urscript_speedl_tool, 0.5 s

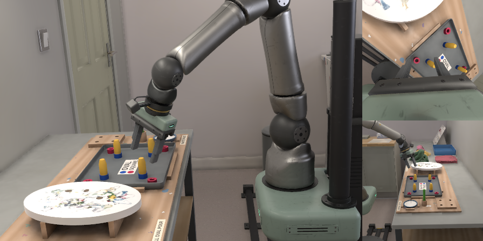R -121 377 1097, -34 93 16, -72 -37 58, 60. Base. Camera 1317, -2 26 96, 100 7 0

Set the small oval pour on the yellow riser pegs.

speedl(in_tool([0.085, -0.101, -0.035, -0.66, 0.19, -0.21]), a=5)
rq_move(115)
set_base([0.000, 0.000, 0.000])
